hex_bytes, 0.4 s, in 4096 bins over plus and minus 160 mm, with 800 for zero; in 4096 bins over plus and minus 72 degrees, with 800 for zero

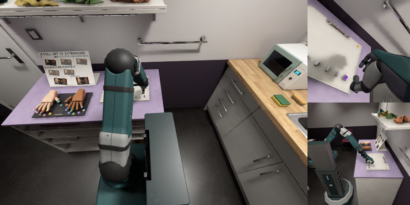R -77 693 675, 0 100 0, 12 0 99, 18, tips 17 24 107, 17 70 108, 7 44 74. Base. Head -94 52. Camera 781, 0 78 62, 100 0 0

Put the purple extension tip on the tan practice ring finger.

7E37B798D7FE830842CEB8008008008008008008008008008068007FF800800
